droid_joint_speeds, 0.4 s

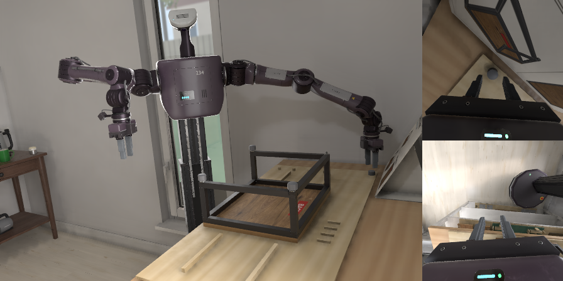R joints 129 66 -128 118 -81 12 80, 411 -311 274, 0 0 -100, -85 52 0, 34. L joints 68 65 -124 26 -50 41 -26, 336 743 61, 0 0 -100, 100 -8 0, 46. Torso joints 856. Base. Camera 1718 -232 564, -96 18 -21, 20 98 -9

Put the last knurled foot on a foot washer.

[0.00, 0.00, 0.00, 0.00, 0.00, 0.00, 0.00, 0.69, -0.17, -0.09, 0.00, -0.13, 0.14, 0.11, 0.11, 0.59, 0.000, 0.000, 0.000, 0.000]
